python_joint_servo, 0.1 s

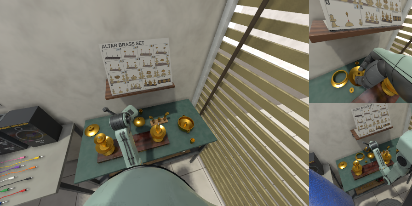R joints -13 9 132 -19 -98 60, 599 80 292, 36 34 -87, 68 -73 0, 9, tips 19 37 148, 21 76 150, 8 54 76, -13 52 68. Torso joints 721. Base. Head -12 46. Camera 108 -17 902, 67 -15 -72, -21 -98 0
arm.servo_j([-0.229, 0.165, 2.296, -0.327, -1.706, 1.050])
arm.gripper.move(0.009)
arm.move_thumb(0.019, 0.037, 0.148)
arm.move_index(0.021, 0.076, 0.150)
arm.move_middle(0.008, 0.054, 0.076)
arm.move_ring(-0.013, 0.052, 0.068)
torso.move(0.721)
base.move(0.000, 0.000, 0.000)
head.move(-0.215, 0.810)

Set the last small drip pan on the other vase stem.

arm.servo_j([-0.077, 0.133, 2.378, -0.203, -1.726, 0.932])
arm.gripper.move(0.000)
arm.move_thumb(0.022, 0.053, 0.144)
arm.move_index(0.023, 0.061, 0.145)
arm.move_ring(-0.013, 0.051, 0.068)
